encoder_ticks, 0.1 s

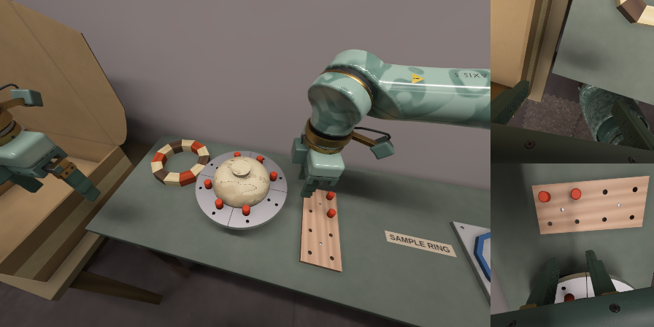R joints 118 28 -95 112 -114 104 -43, 491 -81 102, -1 1 -100, -100 -6 1, 36. L joints 137 91 -100 137 150 -130 94, 379 370 149, 0 0 -100, 0 -100 0, 110. Torso joints 168. Base. Camera 248 12 430, 65 10 -76, 15 -99 0
3391,2372,963,3326,748,3229,1563,36,3601,3086,913,3602,3753,574,3114,110,168,0,0,2048

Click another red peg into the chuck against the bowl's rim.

3373,2425,959,3370,724,3227,1660,36,3601,3086,913,3602,3753,574,3114,110,168,0,0,2048
